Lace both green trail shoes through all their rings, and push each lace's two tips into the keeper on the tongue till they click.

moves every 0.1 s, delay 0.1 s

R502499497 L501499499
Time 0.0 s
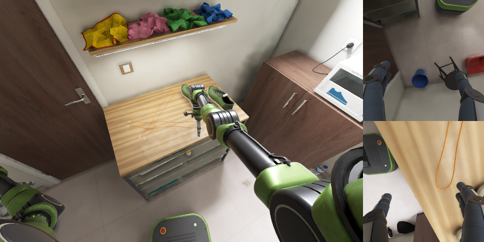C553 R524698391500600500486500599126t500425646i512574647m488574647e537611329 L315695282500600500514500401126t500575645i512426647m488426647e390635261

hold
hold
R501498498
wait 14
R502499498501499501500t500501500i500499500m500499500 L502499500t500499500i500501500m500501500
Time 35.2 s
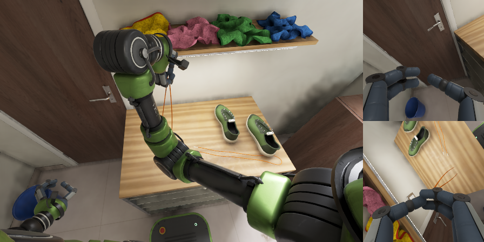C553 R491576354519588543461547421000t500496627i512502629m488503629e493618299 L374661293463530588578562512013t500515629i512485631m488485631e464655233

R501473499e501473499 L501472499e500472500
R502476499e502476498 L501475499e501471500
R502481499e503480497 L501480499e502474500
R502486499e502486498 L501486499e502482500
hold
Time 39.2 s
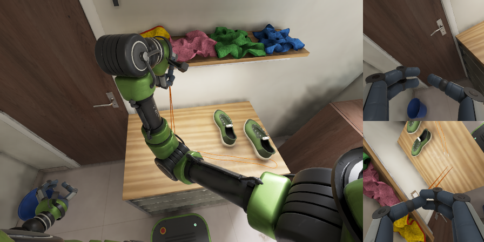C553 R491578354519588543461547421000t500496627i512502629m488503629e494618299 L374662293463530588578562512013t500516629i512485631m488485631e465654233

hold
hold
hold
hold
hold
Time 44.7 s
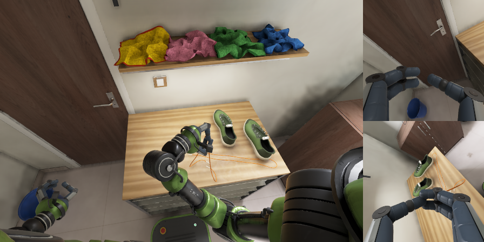C553 R525624321566565537481562424000t500496627i512502629m488503629e541655257 L374662294463530588578562512013t500516629i512485631m488485631e464654233

R459545492489484503500
R459545492489485504500
R458545492488486505500
R458545492487487507500
R458545492486488509500
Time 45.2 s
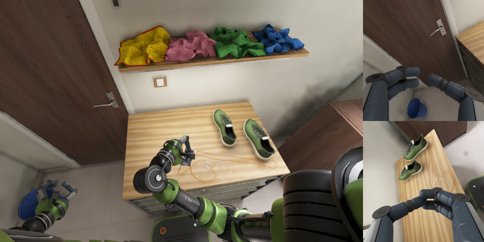C553 R507643318555574539497549413000t500496627i512502629m488503629e544656254 L374662294463530588578562512013t500516629i512485631m488485631e464654233

R457545493486490510500
R457545493486492510500
R457545493487494509500
R458546493490494507500
R458546492493493506500
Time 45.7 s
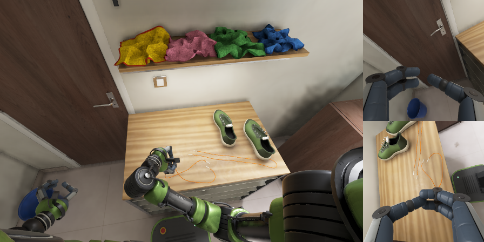C553 R489661315541586530504532405000t500496627i512502629m488503629e541655255 L374662294463530588578562512013t500516629i512485631m488485631e464654233

R458546492496490506500
R457545491498488507500
R458545492499487508500
R458546492498488510500
R459545492497491511500
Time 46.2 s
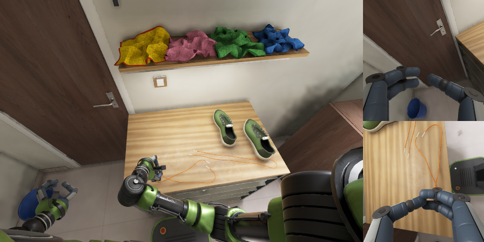C553 R471680313529591531515528405000t500496627i512502629m488503629e538655255 L374662294463530588578562512013t500516629i512485631m488485631e464654233

R459544493495493513500
R460543493493496513500
R461542494492498514500
R462541494491499513500
R462541494490500512500
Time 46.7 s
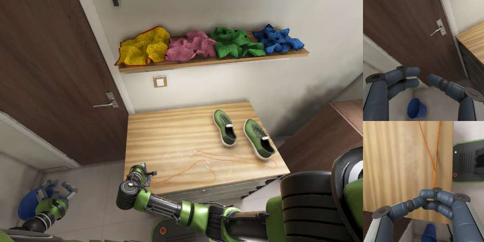C553 R454699310511596525518523404000t500496627i512502629m488503629e534654256 L374662294463530588578562512013t500516629i512485631m488485631e464654233

R461541494490501509500
R461541494490503507500
R463539494490503505500
R466536495489504504500
R475530496490505505500
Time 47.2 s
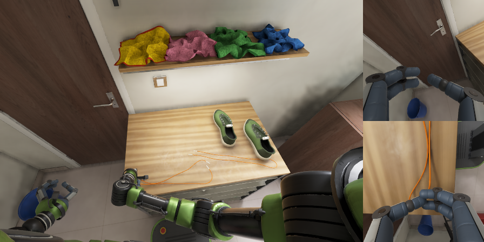C553 R438716308502599511513511401000t500496627i512502629m488503629e523651260 L374662294463530588578562512013t500515629i512485631m488485631e464654233

R484524498491506506500
R493515498
hold
hold
hold
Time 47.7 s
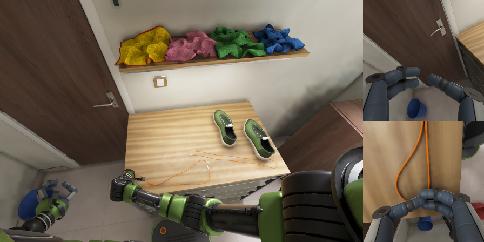C553 R432724307497600502507502400000t500496627i512502629m488503629e515648263 L374662294463530588578562512013t500516629i512485631m488485631e465654233

hold
Rt500507496i500495498m500493497
R501499500t500495507i500506507m500505506
Rt500466519i500535518m500528516
Rt500446518i500549518m500553517
